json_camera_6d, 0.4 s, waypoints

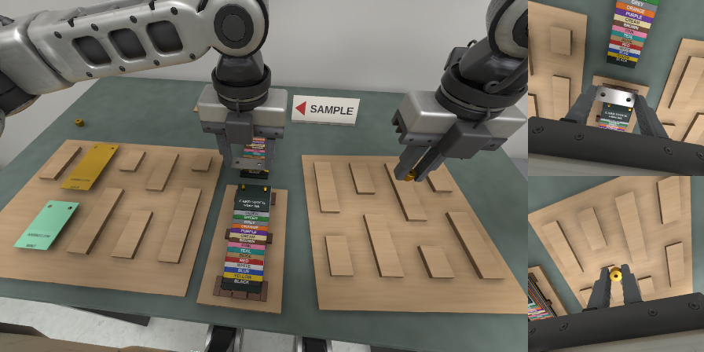R 224 -7 350, 0 62 79, 99 8 -6, 17. L -27 -28 385, 0 62 79, 99 9 -7, 58. Base. Head 6 52. Camera 375, 0 -62 -78
{"right": {"position": [0.224, -0.007, 0.350], "rotation": [0.104, -0.782, 0.614, 0.995, 0.083, -0.063], "gripper": 0.017}, "left": {"position": [-0.027, -0.028, 0.385], "rotation": [0.115, -0.782, 0.613, 0.993, 0.092, -0.069], "gripper": 0.058}, "base": [0.000, 0.000, 0.000], "head": [0.108, 0.901]}

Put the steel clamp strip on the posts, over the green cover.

{"right": {"position": [0.224, -0.007, 0.350], "rotation": [0.104, -0.782, 0.614, 0.995, 0.082, -0.063], "gripper": 0.012}, "left": {"position": [-0.020, 0.021, 0.360], "rotation": [0.107, -0.777, 0.621, 0.994, 0.085, -0.065], "gripper": 0.053}, "base": [0.000, 0.000, 0.000], "head": [0.109, 0.901]}
